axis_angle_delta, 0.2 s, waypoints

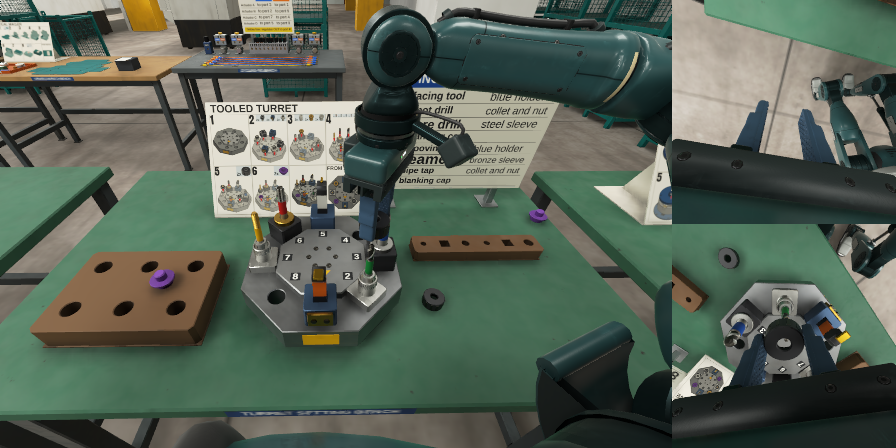R 375 -197 250, 0 0 -100, -63 78 0, 41. L 353 367 215, 0 1 -100, -35 -94 0, 36. Base. Head -22 40. Camera 108 -31 505, 71 -29 -64, -37 -93 0

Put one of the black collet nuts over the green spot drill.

right position: 0.1 0.1 -0.7; rotation: 0.24 -0.13 0.96 1.7; gripper: 0.1
left position: 0.0 0.0 0.0
base: 0.0 0.0 0.0
